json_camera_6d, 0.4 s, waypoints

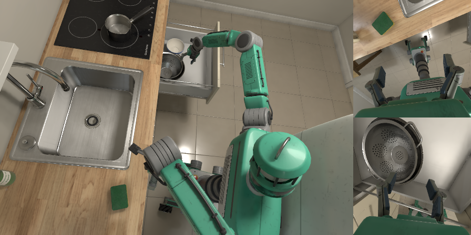R 69 -398 1429, -38 29 88, 92 23 32, 70. L -66 167 693, -15 35 93, 23 -90 38, 116. Base. Camera 1887, 15 -35 -93
{"right": {"position": [0.069, -0.398, 1.429], "rotation": [0.114, -0.928, 0.354, 0.920, 0.234, 0.315], "gripper": 0.070}, "left": {"position": [-0.066, 0.167, 0.693], "rotation": [-0.962, -0.268, -0.050, 0.231, -0.897, 0.376], "gripper": 0.116}, "base": [0.000, 0.000, 0.000]}

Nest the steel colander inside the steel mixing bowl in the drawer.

{"right": {"position": [0.081, -0.418, 1.375], "rotation": [0.114, -0.928, 0.355, 0.920, 0.234, 0.314], "gripper": 0.116}, "left": {"position": [-0.066, 0.167, 0.693], "rotation": [-0.962, -0.269, -0.051, 0.231, -0.897, 0.377], "gripper": 0.116}, "base": [0.000, 0.000, 0.000]}
